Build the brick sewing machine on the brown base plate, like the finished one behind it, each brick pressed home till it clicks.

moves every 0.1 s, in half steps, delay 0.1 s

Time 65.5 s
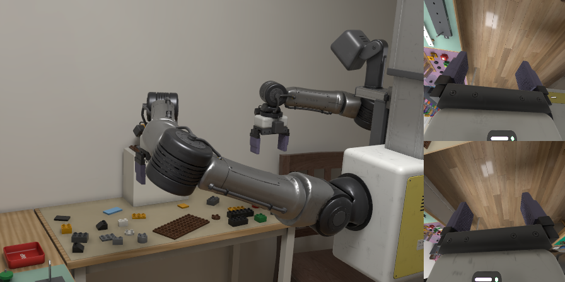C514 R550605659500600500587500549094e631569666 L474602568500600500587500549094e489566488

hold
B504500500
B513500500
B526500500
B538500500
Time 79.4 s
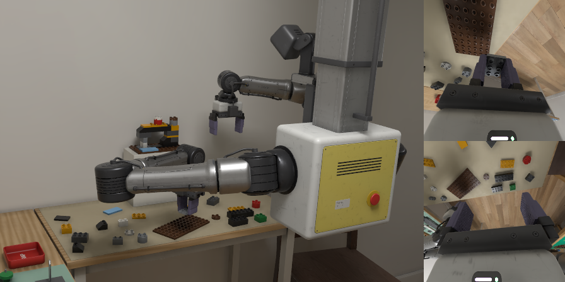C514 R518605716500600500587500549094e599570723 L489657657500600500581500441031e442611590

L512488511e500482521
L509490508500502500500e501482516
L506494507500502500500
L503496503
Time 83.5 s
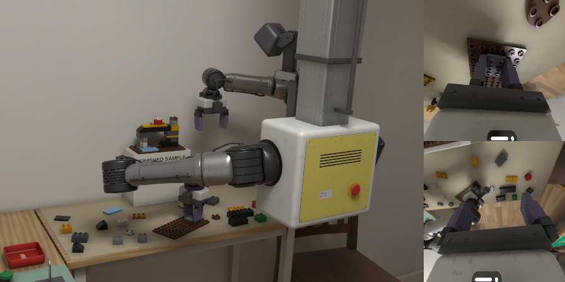C514 R504605729500600500585500553094e585569740 L492676687500600500581500442031e439620626

L500502500
L500504500
L500506500
L500512500
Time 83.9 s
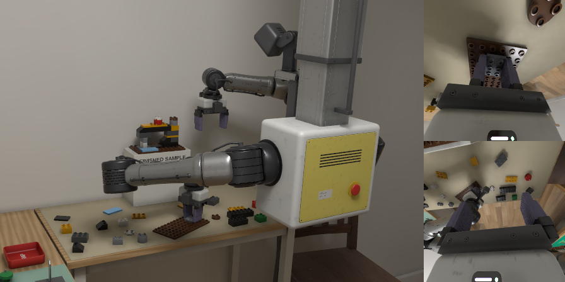C514 R504605729500600500585500553094e585569740 L492676686500600500581500442031e439620626

L500518500
L500520500
hold
L500510500e501498504
L500502500
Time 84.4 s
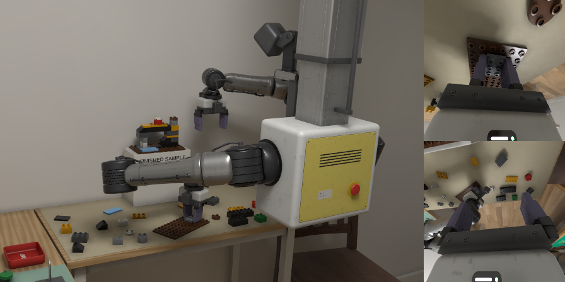C514 R504605729500600500585500553094e585569740 L492676687500600500581500442031e439620625

L500500500
hold
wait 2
L500498500
hold
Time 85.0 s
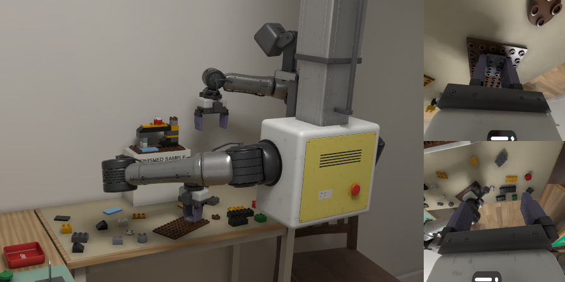C514 R504605729500600500585500553094e585569740 L492676687500600500581500442031e439619626

L500496500
L500496500
hold
hold
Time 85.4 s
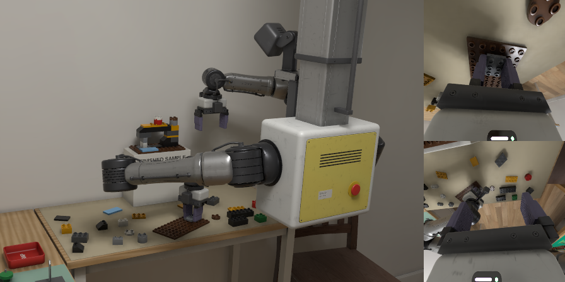C514 R504605729500600500585500553094e585569740 L492676687500600500581500442031e439619626

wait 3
L500502500
L500504500
L500506500
L500508500
L500512500
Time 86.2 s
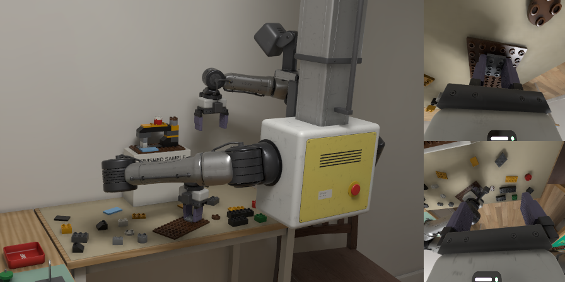C514 R504605729500600500585500553094e585569740 L492676687500600500581500442031e439619626

L500518500
L500520500
hold
L500510500
L500502500
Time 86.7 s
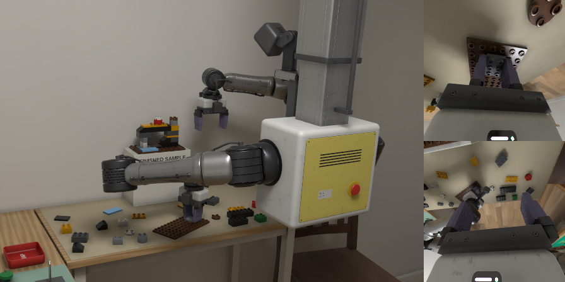C514 R504605729500600500585500553094e585569740 L492676687500600500581500442031e439619626

L500500500
hold
hold
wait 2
L500498500
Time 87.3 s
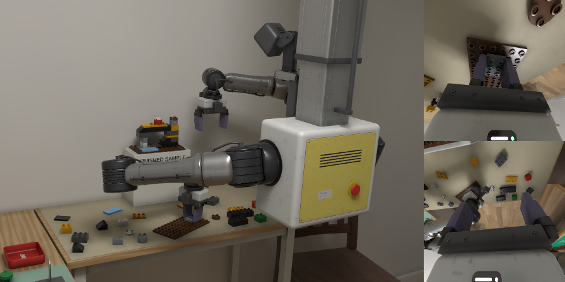C514 R504605729500600500585500553094e585569740 L492676687500600500581500442031e439620626

L500496500
L500496500
hold
hold
